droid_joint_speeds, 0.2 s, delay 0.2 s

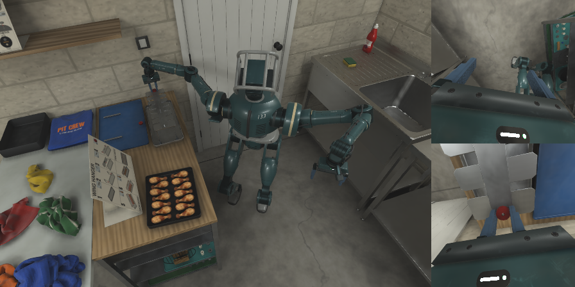R joints 78 138 -76 54 -86 100 -122, -138 -747 979, 1 0 -100, 65 -76 1, 27. L joints -1 111 16 110 115 -95 24, 352 411 1026, 0 0 -100, 0 -100 0, 110. Torso joints 307. Base. Camera 1111 195 1998, -63 -26 -73, -32 95 -6

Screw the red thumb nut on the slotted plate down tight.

[-0.07, 0.02, -0.06, 0.00, 0.11, -0.05, 2.05, 0.86, 0.00, 0.00, 0.00, 0.00, 0.00, 0.00, 0.00, 0.00, 0.000, 0.000, 0.000, 0.00]
